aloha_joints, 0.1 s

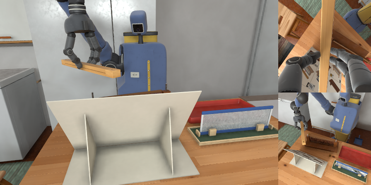R joints 153 24 -137 93 -78 55 5, 730 -230 1173, -1 0 -100, -70 71 1, 26, tips 0 -23 176, 15 25 178, -15 25 178. Torso joints 450. Base. Camera 1411 -6 1283, -94 -1 -33, -1 100 -2
[2.673, 0.412, -2.390, 1.615, -1.368, 0.953, 0.091, 0.17, 0.000, -0.023, 0.176, 0.015, 0.025, 0.178, -0.015, 0.025, 0.178, 0.450, 0.000, 0.000, 0.000]

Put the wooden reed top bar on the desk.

[2.675, 0.388, -2.487, 1.527, -1.384, 0.973, 0.265, 0.07, 0.000, 0.003, 0.165, 0.015, 0.004, 0.170, -0.015, 0.005, 0.170, 0.451, 0.000, 0.000, 0.000]
